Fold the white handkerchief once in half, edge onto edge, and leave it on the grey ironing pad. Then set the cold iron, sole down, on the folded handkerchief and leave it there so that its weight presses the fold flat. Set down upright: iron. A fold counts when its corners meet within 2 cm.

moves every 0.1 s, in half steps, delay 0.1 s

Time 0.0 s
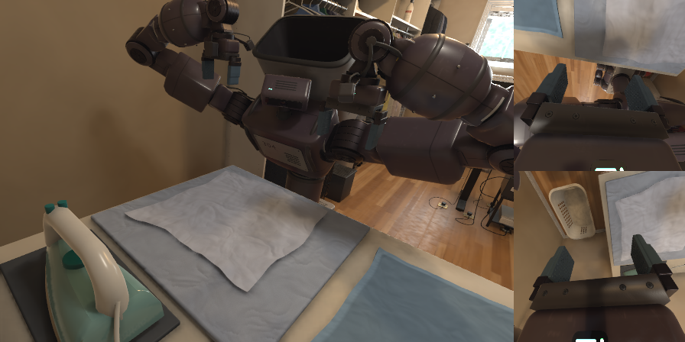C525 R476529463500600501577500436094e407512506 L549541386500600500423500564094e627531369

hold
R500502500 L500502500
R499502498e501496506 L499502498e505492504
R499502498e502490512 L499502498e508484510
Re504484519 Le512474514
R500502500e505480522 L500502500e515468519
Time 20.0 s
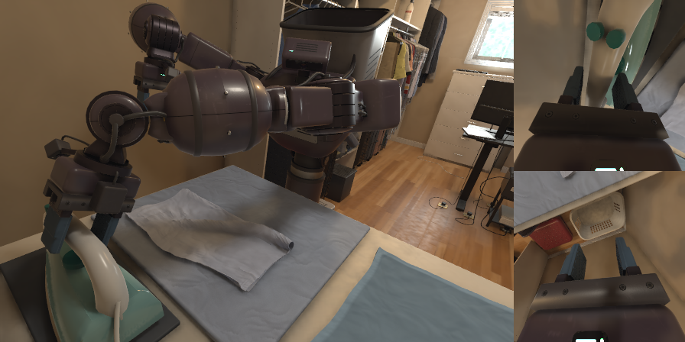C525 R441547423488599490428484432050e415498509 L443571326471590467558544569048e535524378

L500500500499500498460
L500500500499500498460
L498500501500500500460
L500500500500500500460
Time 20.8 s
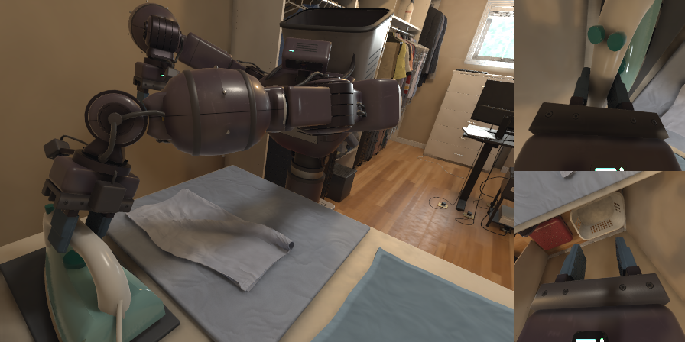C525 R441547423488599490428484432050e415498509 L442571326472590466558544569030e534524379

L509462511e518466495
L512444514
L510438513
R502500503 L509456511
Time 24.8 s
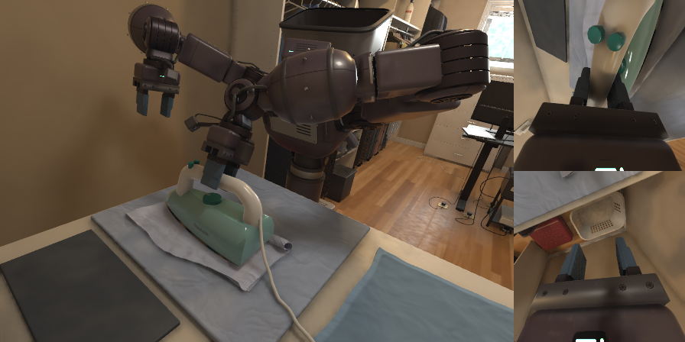C525 R440548423488599490428485432050e414499508 L484569372473590465553544572030e578502368

hold
hold
L501494502
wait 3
L500500500500500500525
hold
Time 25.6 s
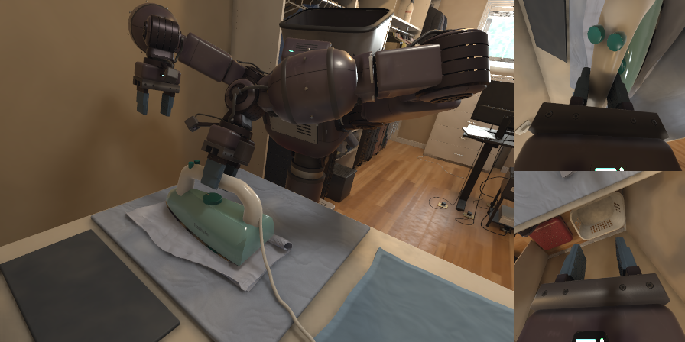C525 R441547423488599490428484432050e414498509 L485569373473590464553544572030e578502368

hold
hold
hold
hold
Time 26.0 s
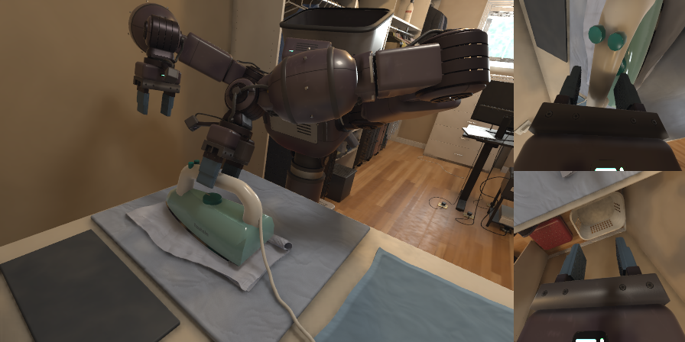C525 R441547423488599490428485432050e415498509 L484569373473590464553545572055e578502368

L501498502
L504490507
L511480515501500497500
L519458522
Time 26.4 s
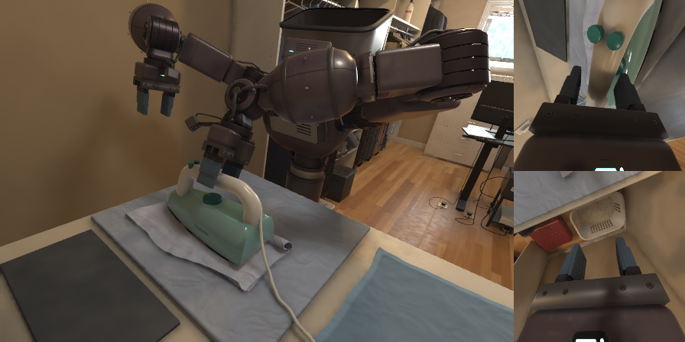C525 R441547423488599490428485432050e414498509 L485568373473590464553544572055e578501368

L526436527
L541424528
L553426525e559466515
L560434522e568470515
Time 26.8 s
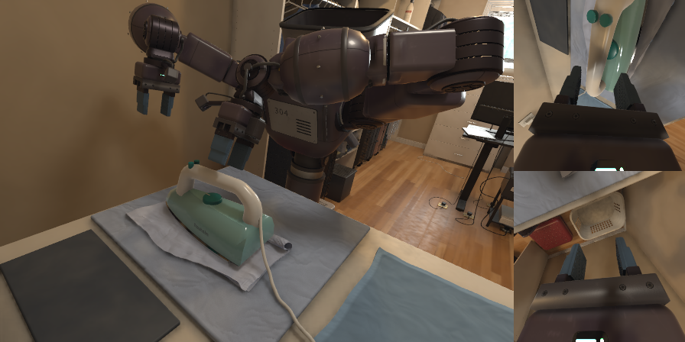C525 R441547423488599490428484432050e414498509 L491556378474590465553544572055e585496370

L560440517e565480514
L548456512e555490508
L533468507500500500500e537494509
L519484505e523498503
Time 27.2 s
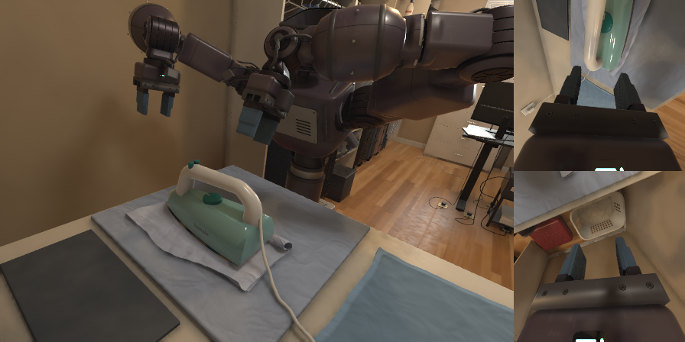C525 R440547423488599490428485432050e414498509 L502543381474590465553544572055e598492373

L505494502e510498501
hold
hold
hold
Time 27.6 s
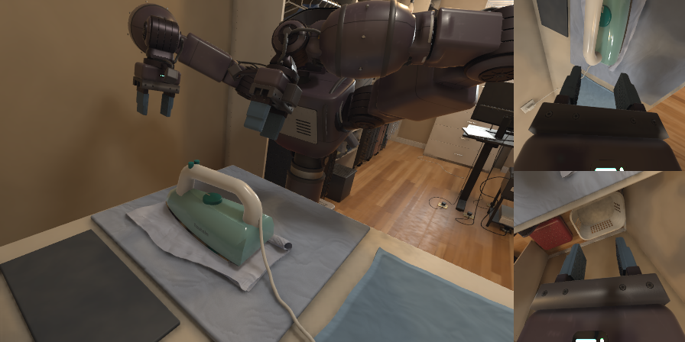C525 R440548423488599490428485432050e414498509 L505541382474590465553544572055e600491373

hold
hold
L499500498
hold
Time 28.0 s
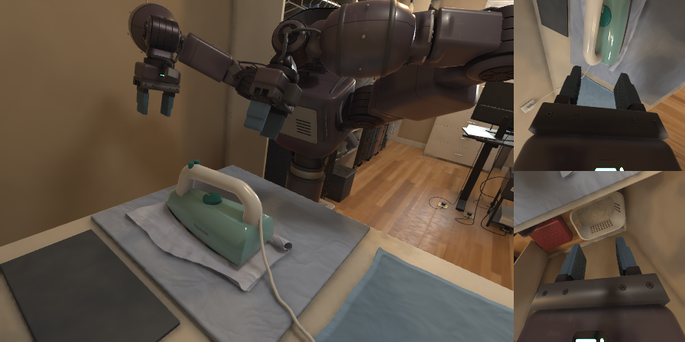C525 R441547423488599490428485432050e414498509 L505541382474590465553544572055e600491373

hold
hold
hold
hold
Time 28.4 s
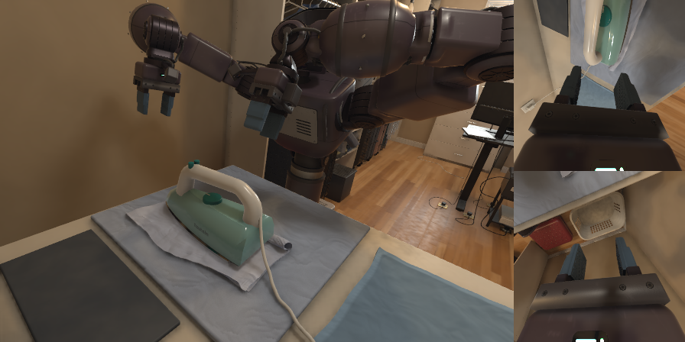C525 R441547423488599490428484432050e414498509 L505541382474590465553544572055e600491373

hold
hold
hold
hold
